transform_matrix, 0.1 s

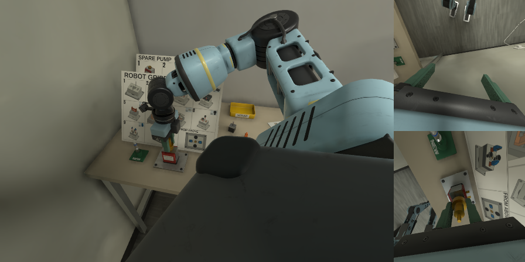R 453 -346 97, 0 0 -100, 30 -95 0, 31. L 424 85 295, 0 0 -100, 0 100 0, 110. Base. Head -56 42. Camera 146 -69 530, 41 -61 -67, -83 -56 0
right matrix: 0.953 0.304 0.000 0.453 0.304 -0.953 0.000 -0.346 0.000 0.000 -1.000 0.097; gripper: 0.031
left matrix: -1.000 0.000 0.001 0.424 0.000 1.000 0.000 0.085 -0.001 0.000 -1.000 0.295; gripper: 0.110
base: 0.000 0.000 0.000
head: -0.979 0.739

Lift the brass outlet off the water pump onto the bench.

right matrix: 0.967 0.254 0.000 0.453 0.254 -0.967 0.000 -0.346 0.000 0.000 -1.000 0.108; gripper: 0.026
